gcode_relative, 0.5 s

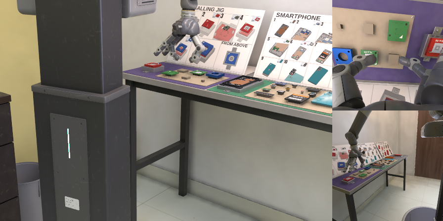R 689 42 64, -10 2 -99, 19 98 0, 53, tips 0 -39 162, 30 125 157, 0 37 164, -30 124 157. Base. Camera -1024 -674 438, 86 40 -31, 43 -90 2

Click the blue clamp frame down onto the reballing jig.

G91 G1 X-4.4 Y-103.2 Z-3.4 A-0.5 B-4.0 C0.8 S52.4
